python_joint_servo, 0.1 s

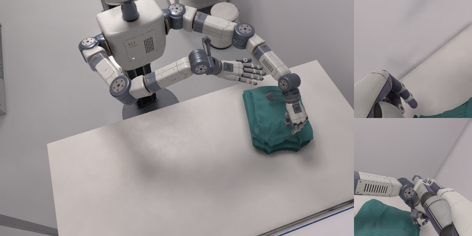R joints 100 -5 -68 66 86 -57 22, 545 263 383, -2 39 -92, 55 77 31, 30, tips 55 104 74, 27 144 97, 5 154 102, -18 145 97, -40 123 85. L joints 86 44 -85 43 101 -39 -18, 790 436 148, 24 -4 -97, -96 17 -24, 12, tips 15 -28 124, 15 -66 125, 6 -44 74, -10 -40 66, -22 -39 60. Torso joints 635. Base. Camera 1057 -245 1333, -43 18 -89, 46 89 -4
right.servo_j([1.746, -0.086, -1.193, 1.158, 1.495, -0.986, 0.390])
right.gripper.move(0.030)
right.move_thumb(0.055, 0.104, 0.074)
right.move_index(0.027, 0.144, 0.097)
right.move_middle(0.005, 0.154, 0.102)
right.move_ring(-0.018, 0.145, 0.097)
right.move_little(-0.040, 0.123, 0.085)
left.servo_j([1.495, 0.773, -1.483, 0.747, 1.759, -0.688, -0.322])
left.gripper.move(0.012)
left.move_thumb(0.015, -0.028, 0.124)
left.move_index(0.015, -0.066, 0.125)
left.move_middle(0.006, -0.044, 0.074)
left.move_ring(-0.010, -0.040, 0.066)
left.move_little(-0.022, -0.039, 0.060)
torso.move(0.635)
base.move(0.000, 0.000, 0.000)

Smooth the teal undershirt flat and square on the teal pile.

right.servo_j([1.746, -0.086, -1.193, 1.159, 1.494, -0.986, 0.391])
right.gripper.move(0.029)
right.move_thumb(0.056, 0.104, 0.074)
right.move_index(0.026, 0.143, 0.097)
right.move_middle(0.005, 0.153, 0.102)
left.servo_j([1.497, 0.784, -1.484, 0.761, 1.756, -0.689, -0.315])
left.gripper.move(0.011)
left.move_ring(-0.010, -0.040, 0.065)
